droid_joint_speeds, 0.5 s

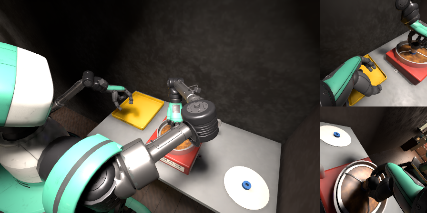R joints 100 32 -113 78 109 -108 -166, 454 -225 158, 1 1 -100, -88 -47 -1, 39, tips 16 21 124, 24 74 125, 6 74 125, -10 43 56, -22 42 51. L joints 27 36 -25 126 49 -80 40, 429 71 206, -12 -39 -91, -96 26 1, 52, tips 15 -13 124, 24 -80 125, 6 -80 125, -10 -40 66, -22 -39 60. Torso joints 324. Base. Camera -40 -416 804, 63 37 -69, 49 -87 -2

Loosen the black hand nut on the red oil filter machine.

[-0.02, 0.01, 0.02, -0.05, 0.08, 0.01, 0.13, 0.51, 0.000, -0.057, 0.014, 0.003, 0.033, 0.005, 0.000, 0.031, 0.006, 0.000, 0.000, 0.000, 0.000, 0.000, 0.000, 0.00, 0.00, 0.00, 0.00, 0.00, 0.00, 0.00, 0.46, 0.000, 0.000, 0.000, 0.000, 0.000, 0.000, 0.000, 0.000, 0.000, 0.000, 0.000, 0.000, 0.000, 0.000, 0.000, -0.001, 0.000, 0.000, 0.000]
